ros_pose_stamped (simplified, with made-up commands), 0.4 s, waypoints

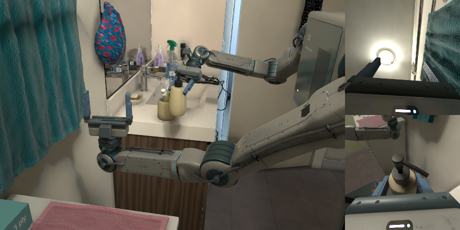R 541 -392 207, 36 74 -57, 90 -44 0, 64. L 689 19 313, 0 0 100, 100 9 0, 110. Camera 381 760 597, 14 -91 -40, -99 -16 2
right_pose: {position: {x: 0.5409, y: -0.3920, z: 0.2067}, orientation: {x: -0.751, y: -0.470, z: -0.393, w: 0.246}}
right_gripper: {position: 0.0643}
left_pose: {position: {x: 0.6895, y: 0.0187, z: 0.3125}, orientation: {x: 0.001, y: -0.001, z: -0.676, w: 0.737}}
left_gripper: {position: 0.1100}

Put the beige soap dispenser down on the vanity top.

right_pose: {position: {x: 0.4922, y: -0.5432, z: 0.1484}, orientation: {x: -0.765, y: -0.450, z: -0.395, w: 0.238}}
right_gripper: {position: 0.0544}
left_pose: {position: {x: 0.6893, y: 0.0192, z: 0.3126}, orientation: {x: 0.001, y: -0.001, z: -0.675, w: 0.737}}
